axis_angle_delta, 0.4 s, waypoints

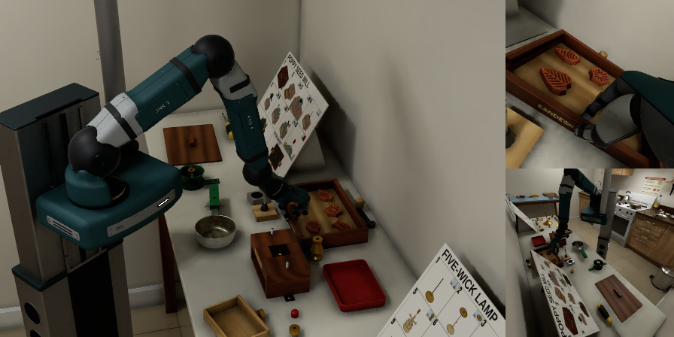R 227 515 32, -17 13 -98, 60 80 0, 0, tips 15 35 124, 17 56 126, 7 43 70. Base. Camera 1286 -911 1245, -55 66 -51, 77 64 -1

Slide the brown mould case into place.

position: -0.3 1.6 0.0; rotation: 0.46 0.71 -0.53 1.6; thumb: 0.2 2.0 -0.8; index: 0.2 -2.3 -1.0; middle: 0.0 0.0 -0.4
base: 0.0 0.0 0.0
